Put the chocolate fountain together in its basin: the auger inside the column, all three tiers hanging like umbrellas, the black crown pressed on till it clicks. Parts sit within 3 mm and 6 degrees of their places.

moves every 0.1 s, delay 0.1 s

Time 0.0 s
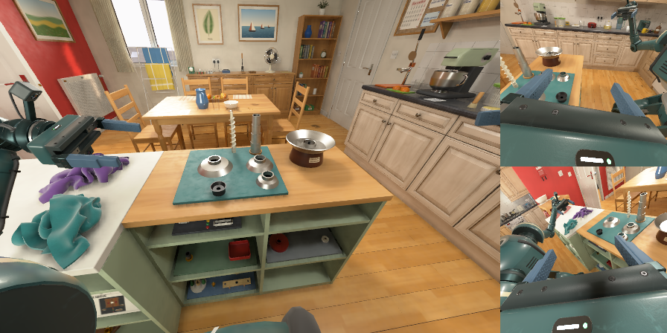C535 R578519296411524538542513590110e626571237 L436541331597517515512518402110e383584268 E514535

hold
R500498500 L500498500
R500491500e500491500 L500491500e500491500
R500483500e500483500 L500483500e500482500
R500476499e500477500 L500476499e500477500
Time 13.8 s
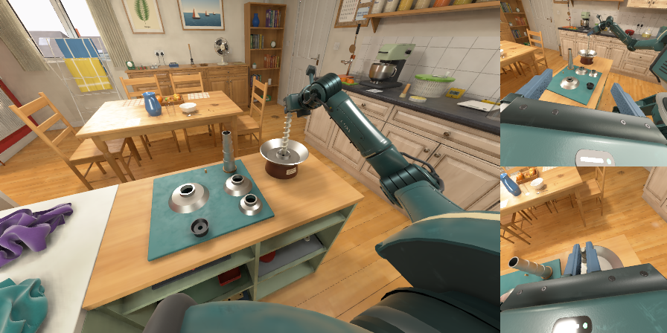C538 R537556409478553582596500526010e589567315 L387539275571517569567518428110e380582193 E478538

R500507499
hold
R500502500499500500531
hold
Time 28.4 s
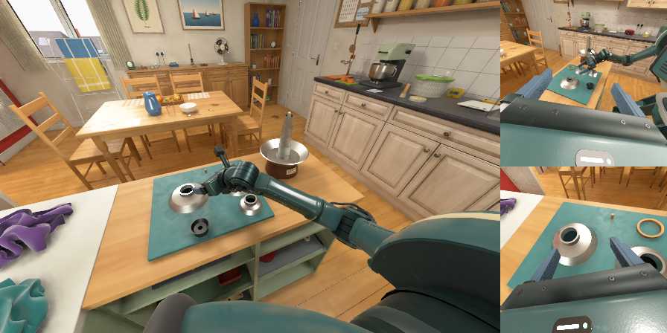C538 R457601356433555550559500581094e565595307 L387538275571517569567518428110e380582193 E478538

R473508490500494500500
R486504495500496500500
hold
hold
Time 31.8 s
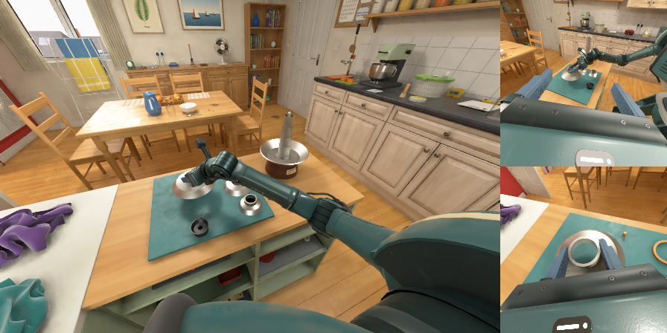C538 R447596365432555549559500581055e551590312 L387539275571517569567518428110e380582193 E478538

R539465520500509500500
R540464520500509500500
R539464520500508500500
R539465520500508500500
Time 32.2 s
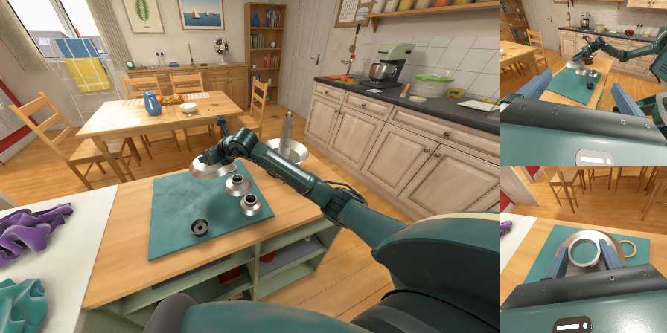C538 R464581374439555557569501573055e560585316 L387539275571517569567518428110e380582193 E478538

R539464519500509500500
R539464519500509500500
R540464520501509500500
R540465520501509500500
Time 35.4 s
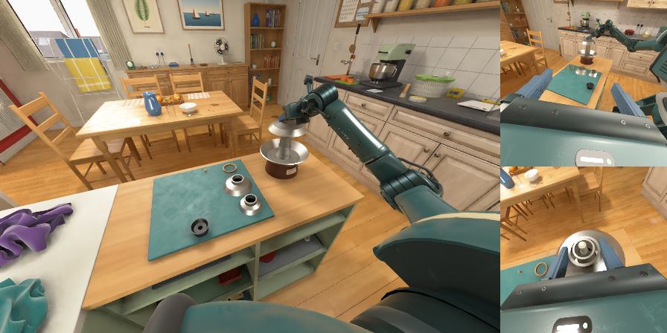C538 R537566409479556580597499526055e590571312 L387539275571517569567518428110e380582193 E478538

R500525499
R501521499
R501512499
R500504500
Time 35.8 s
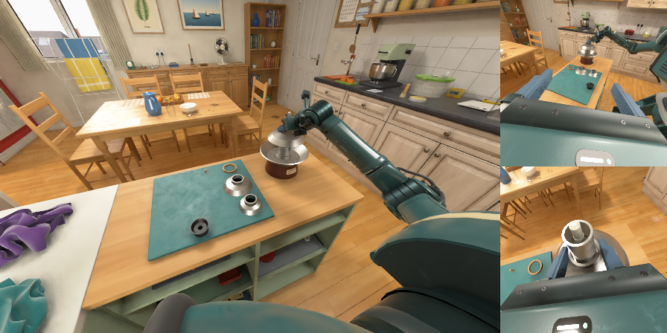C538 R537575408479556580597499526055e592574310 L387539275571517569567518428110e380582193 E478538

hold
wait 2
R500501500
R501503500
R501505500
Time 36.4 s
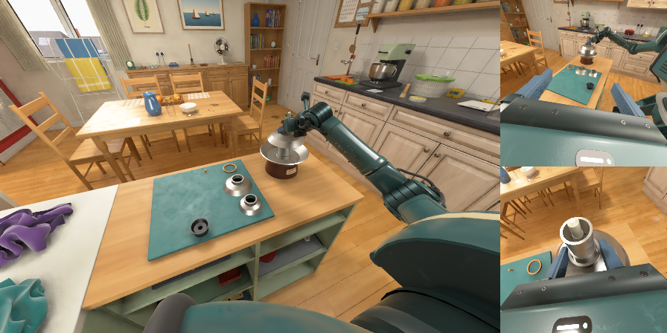C538 R537575409479556580597499526055e592574310 L387539275571517569567518428110e380582193 E478538

R501504500
R500503500
R500503499
R500504499
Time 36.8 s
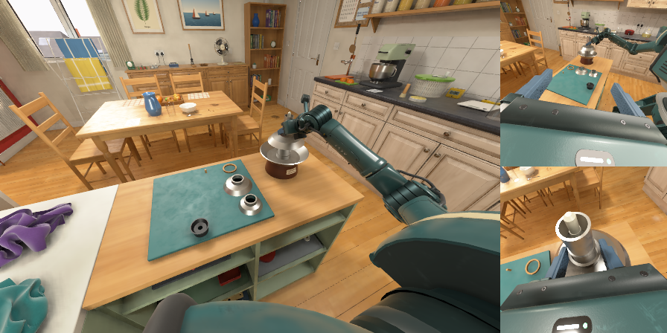C538 R537578408479557580597499526055e592575309 L387539275571517569567518428110e380582193 E478538

R500504500
hold
hold
hold
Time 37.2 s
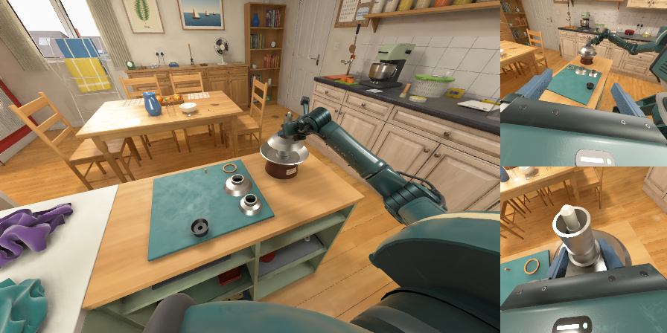C538 R537579409479556580597499526055e592575308 L387539275571517569567518428110e380582193 E478538

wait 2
R500506499
R500514499
R500519500
R500519500
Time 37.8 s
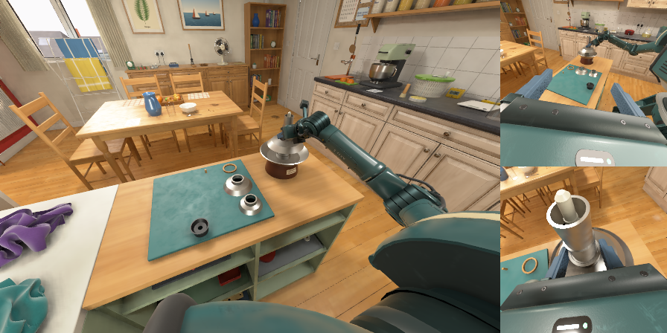C538 R537583408479556580597499526055e592576308 L387539275571517569567518428110e380582193 E478538

R500515499500500499500
R500510499
R500505500
R500501500500500500525
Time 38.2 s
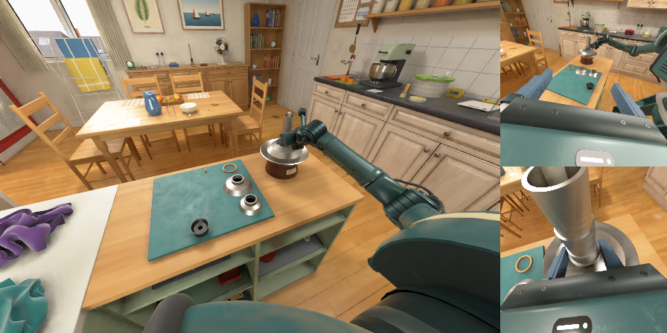C538 R537588408480556580597498526055e592578306 L387539275571517569567518428110e380582193 E478538

hold
hold
hold
hold
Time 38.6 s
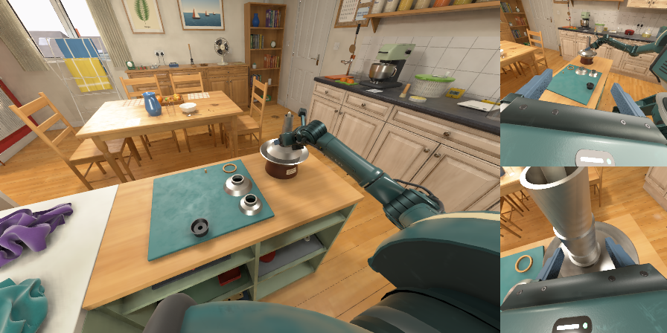C538 R537588408480556580597498526080e592578306 L387539275571517569567518428110e380582193 E478538

hold
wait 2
R503498491
R505496481
R504495469500499500500e520500483
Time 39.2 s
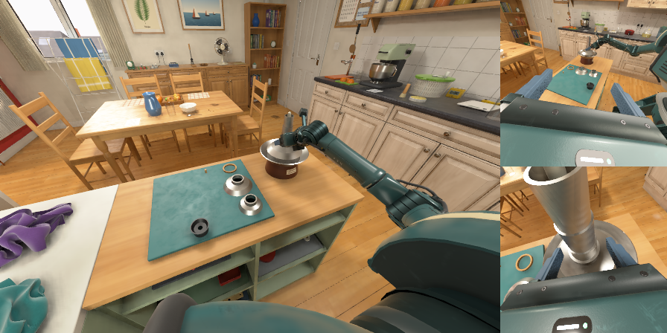C538 R538588406480556580597498526080e593578305 L387539275571517569567518428110e380582193 E478538

R499494461500498500503
R487495459499494500500
R474497460499489500500
R465502463499486501500
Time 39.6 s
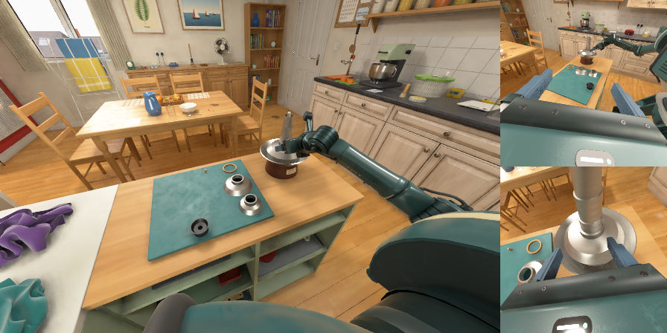C538 R535586390475557578595498532083e602577298 L387538275571517569567518428110e380582193 E478538

R462506467499485501503
R460512472499485501500
R458518475499486500500
R457522478500487500500
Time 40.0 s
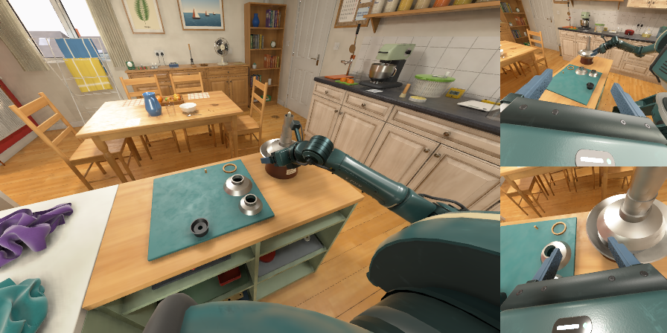C538 R519589376458557571586499551086e602579296 L387538275571517569567518428110e380582193 E478538

R458523481500488501503
R460525484499490501500
R462525487499491500500
R471521490500492500500
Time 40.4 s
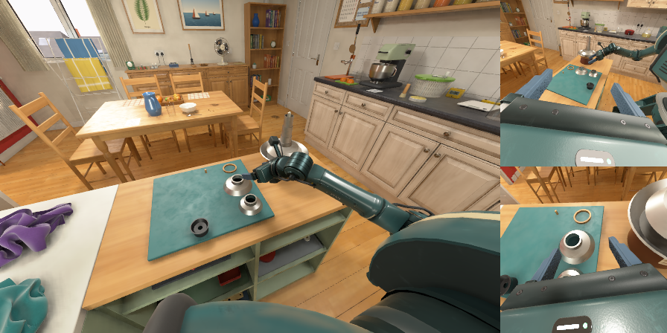C538 R501599369447557563576500565089e594587297 L387538275571517569567518428110e380582193 E478538

R479515493500494500500
R489508496500497500500
hold
hold
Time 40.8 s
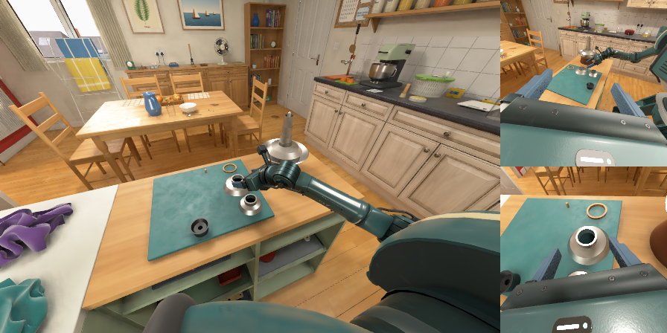C538 R493604367443557559572500570089e589591298 L387538275571517569567518428110e380582193 E478538

hold
hold
R496505505500500500497
R492510510500500500494
R489514515
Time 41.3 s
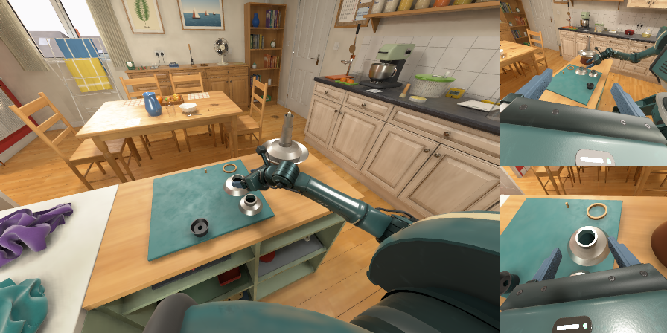C538 R492606368443557559572500570084e588591298 L387538275571517569567518428110e380582193 E478538

R487515516500500500495
R487515516
R488514514
R492510510e491500505
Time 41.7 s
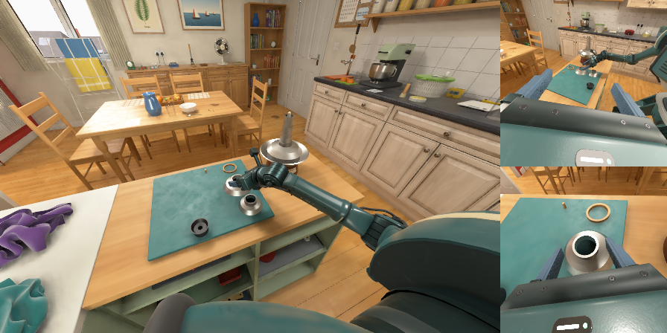C538 R486613375443557559572500570078e580594301 L387538275571517569567518428110e380582193 E478538

R495506506
R498503503
R499501501500500500497
hold
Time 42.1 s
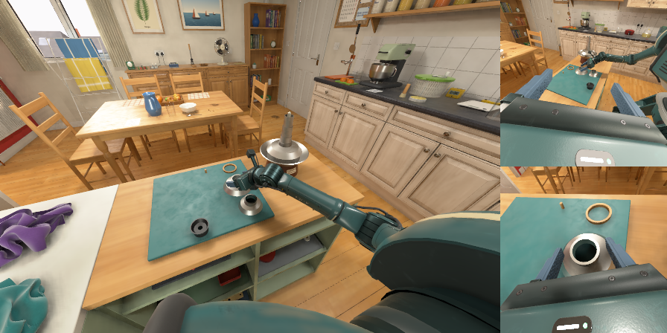C538 R485614377443557559572500570078e578594302 L387539275571517569567518428110e380582193 E478538

R500500500
R500500500500500500465
hold
hold
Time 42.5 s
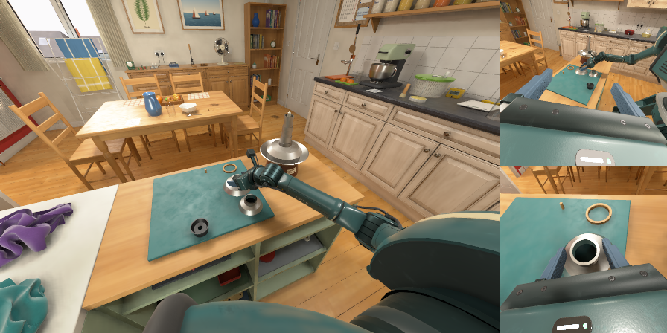C538 R485614377443557559572500570062e578594302 L387539275571517569567518428110e380582193 E478538

hold
hold
hold
hold
R500489500
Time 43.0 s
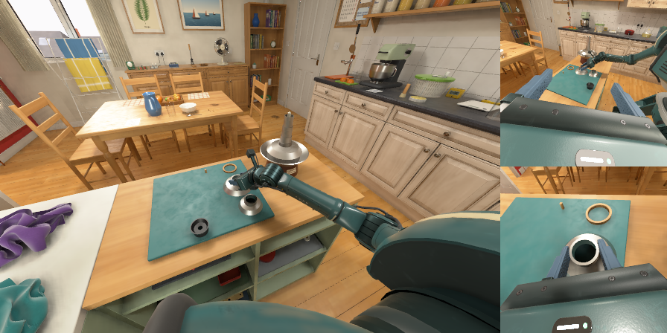C538 R485614377443557559572500570051e578594302 L387539275571517569567518428110e380582193 E478538

R501477501
R507463505500503500500
R514455509500505501500
R519451513500506500500
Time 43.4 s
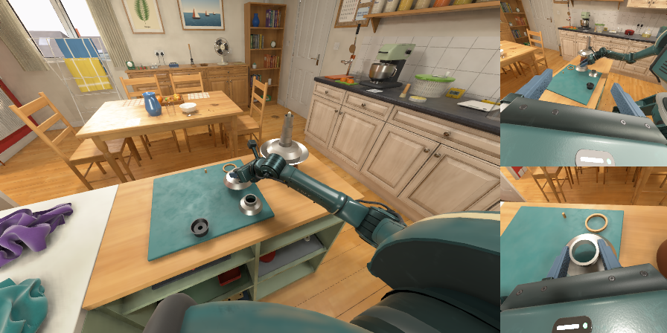C538 R487603378444557560573500568051e579592304 L387539275571517569567518428110e380582193 E478538

R522452514500507500500
R523452515500508500500
R523452515500508500500
R524452516500507500500
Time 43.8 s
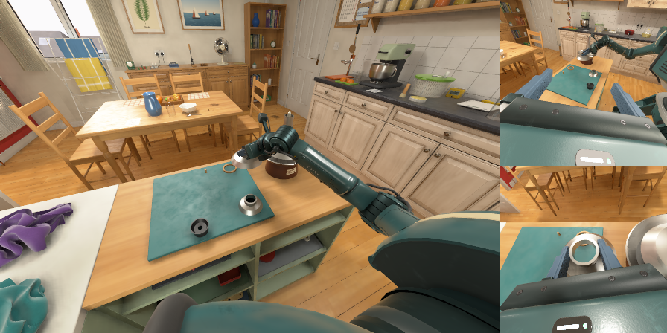C538 R496582384451557566580500560051e581584309 L387539275571517569567518428110e380582193 E478538

R524452516500507500500
R524452515500508500500
R524452515500508500500
R525452515500507500500
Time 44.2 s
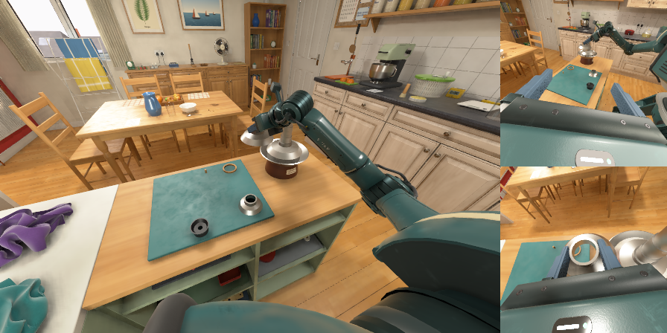C538 R507562390458557571586500551051e581575315 L387539275571517569567518428110e380582193 E478538

R525454515500506500500
R528456518500507500500
R532461520500508500500
R538476522501511500500
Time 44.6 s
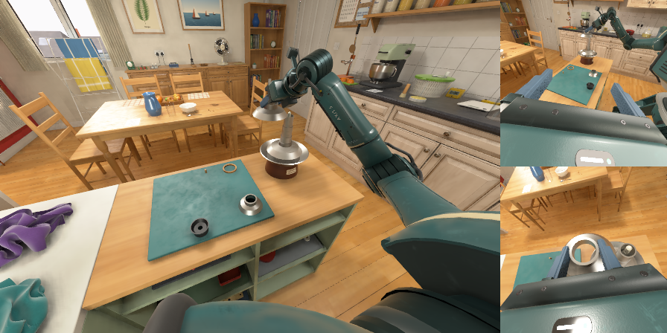C538 R518543397466558574591500542051e580564320 L387539275571517569567518428110e380582193 E478538

R542493524501512500500
R538510522500510500500
R529520517500507500500
R517524510
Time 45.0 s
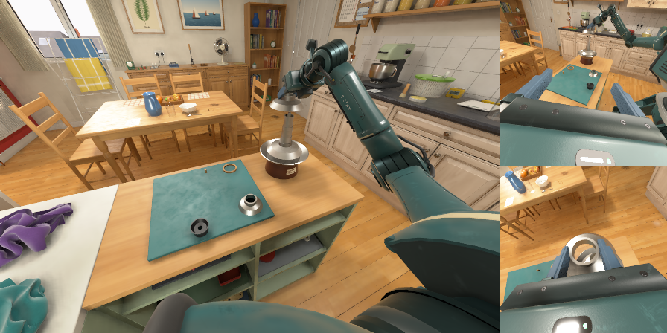C538 R534542407477557579596500528051e583559320 L387539275571517569567518428110e380582193 E478538

R507524504
R502523501
R500521500
R500513499
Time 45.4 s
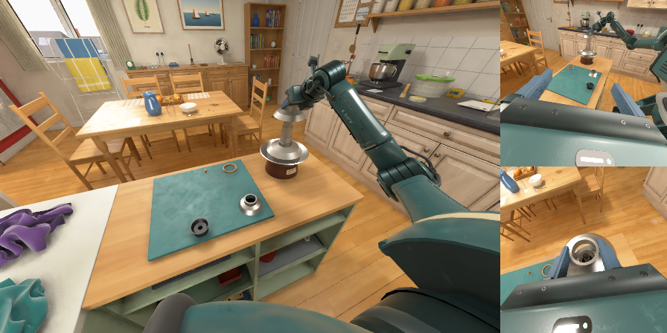C538 R538552409478557579597500526051e587564317 L387539275571517569567518428110e380582193 E478538

hold
hold
hold
hold
R499510500
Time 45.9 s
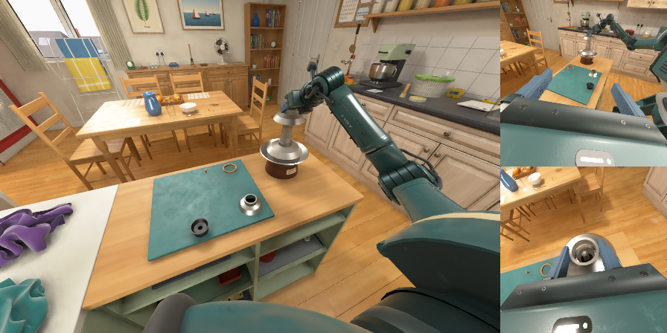C538 R538554409478557579597500526051e588565316 L387539275571517569567518428110e380582193 E478538

R499519500
R500524500
R500523500
R500515500
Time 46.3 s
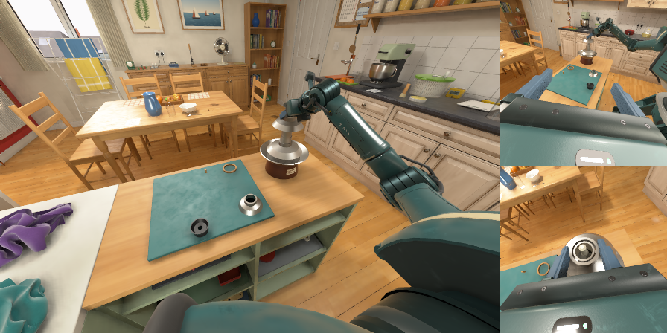C538 R537562409478557579597500526051e590568314 L387539275571517569567518428110e380582193 E478538

hold
R500500500500500499500
hold
hold
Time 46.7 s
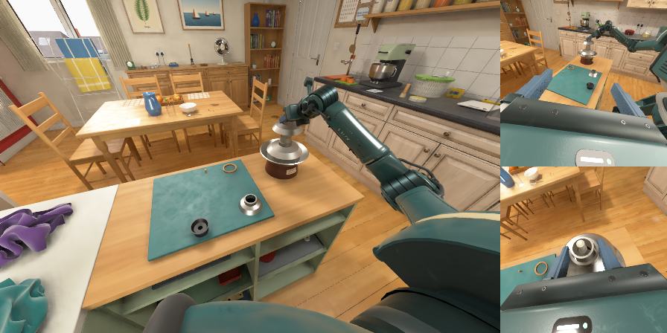C538 R537565409479557579596500526051e590570313 L387539275571517569567518428110e380582193 E478538

R500501499
R500503499
R501503499
R501503500
R500504500
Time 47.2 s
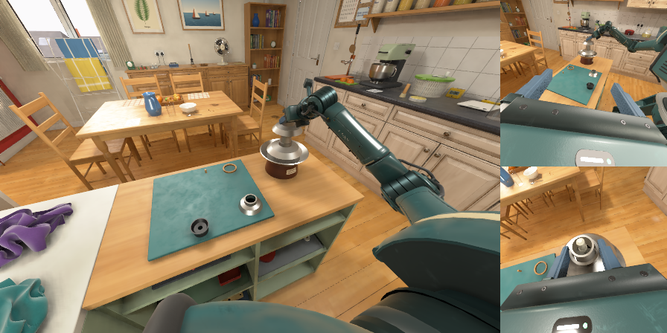C538 R537566408479557579597500526051e590570312 L387539275571517569567518428110e380582193 E478538

R500505500
R500504500
R500503500
hold
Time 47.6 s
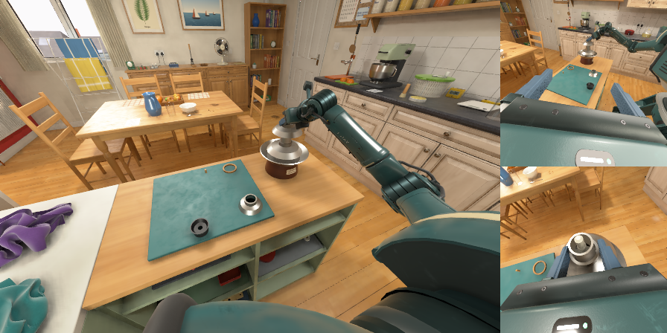C538 R537568409479557579597500526051e591571312 L387539275571517569567518428110e380582193 E478538

hold
hold
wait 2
R500506499
R500513499
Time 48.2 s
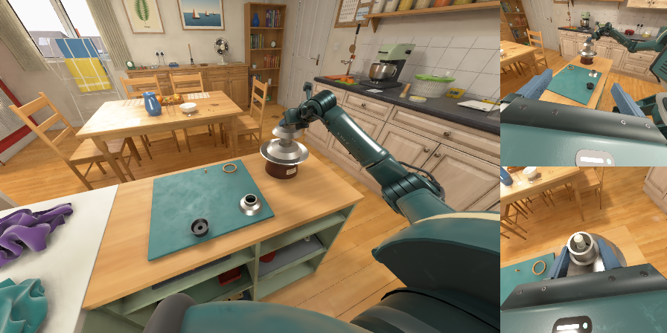C538 R537568409479557579597500526051e591571312 L387539275571517569567518428110e380582193 E478538

R501518499
R501518500
R500514500
R500509499
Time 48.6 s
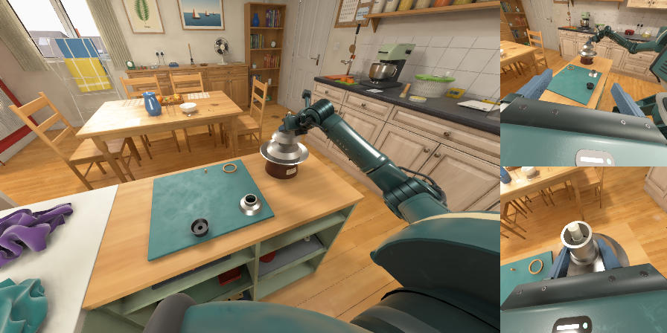C538 R538575408479557579596500526051e592573310 L387539275571517569567518428110e380582193 E478538

R500505499
R500502500500500500525
R500500500
hold
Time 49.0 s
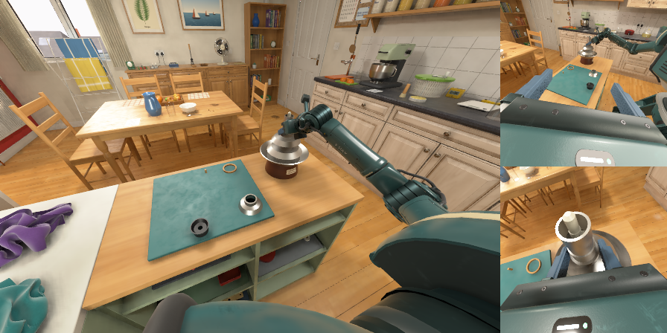C538 R537577408479557579597500526056e592574309 L387539275571517569567518428110e380582193 E478538

hold
hold
hold
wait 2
R503498489
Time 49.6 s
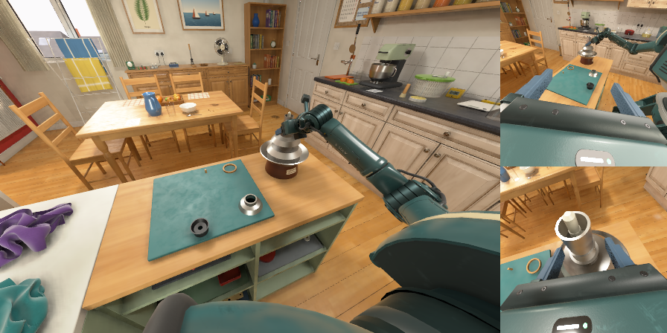C538 R537577408479557579597500526076e592574309 L387539275571517569567518428110e380582193 E478538

R505496477
R504497464500498500500
R498500455500495500503
R487507451499490500500
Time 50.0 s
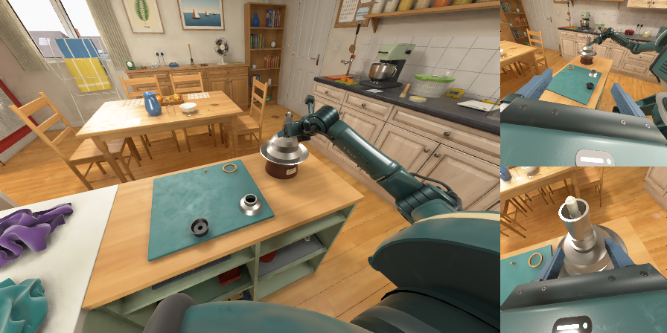C538 R539576399478557579596500527076e598573304 L387539275571517569567518428110e380582193 E478538

R477513453499486500500
R473518456499483499500
R472520457499482499500
R472522457499482500500
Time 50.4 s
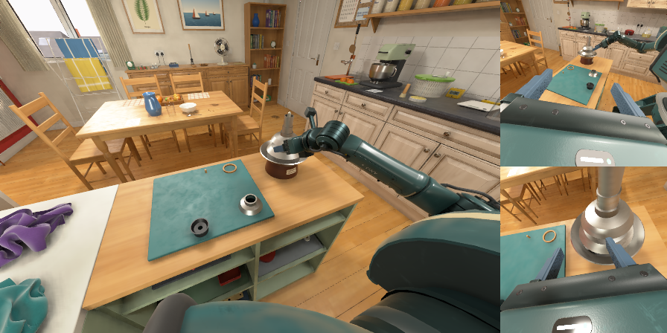C538 R531581379464558573590499544079e608571295 L387539275571517569567518428110e380582193 E478538

R472525456498483500504
R473527457499484500500
R474529458499485500504
R475530458499487500500
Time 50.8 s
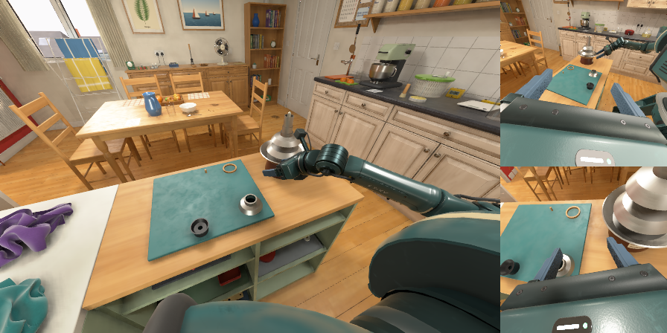C538 R519591361448559562576500565083e612571289 L387539275571517569567518428110e380582193 E478538

R476528460499488500500
R481523467499489499500
R486517477499491499500
R493509488
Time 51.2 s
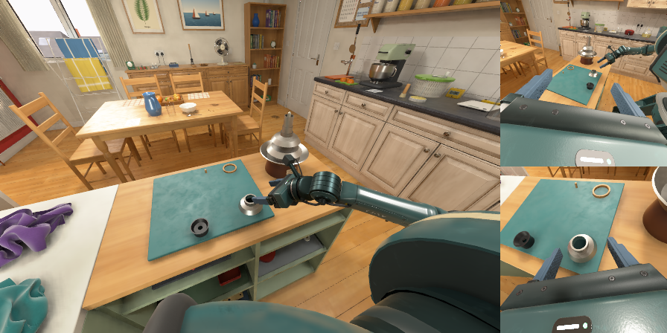C538 R509603344438560551563500578084e612576285 L387539275571517569567518428110e380582193 E478538

hold
hold
R500500500
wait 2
R496505505500500500497
